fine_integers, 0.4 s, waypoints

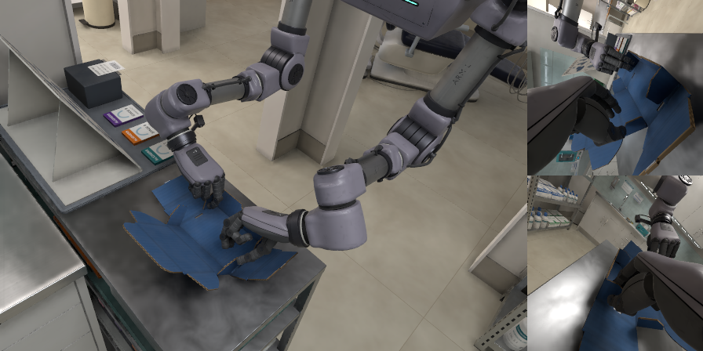R 406 -79 31, 4 23 -97, -8 97 23, 0, tips 15 40 123, 21 52 125, 5 54 125, -12 43 55, -28 40 51. L 477 82 77, 54 -19 -82, 7 98 -18, 24, tips 15 -27 124, 22 -66 125, 5 -66 125, -11 -40 66, -27 -37 60. Base. Camera 815 372 697, -58 -45 -68, -71 69 15
40619,-7925,3136,-1169,30741,3546,0,1476,3990,12300,2086,5218,12505,500,5428,12506,-1182,4329,5537,-2774,4014,5080,47662,8196,7705,140,25485,-2624,2374,1544,-2729,12431,2218,-6620,12522,500,-6586,12506,-1131,-4013,6607,-2701,-3746,5977,0,0,0

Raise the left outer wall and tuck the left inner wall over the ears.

40538,-7917,2974,-1192,30738,3564,0,1776,5090,12000,1990,4179,12058,500,5029,12406,-1172,4334,5529,-2753,4021,5083,47569,8181,5202,144,25483,-2621,1080,1550,-3333,12432,2190,-5820,12527,500,-5802,12512,-1132,-4012,6639,-2698,-3780,5961,-1,1,1
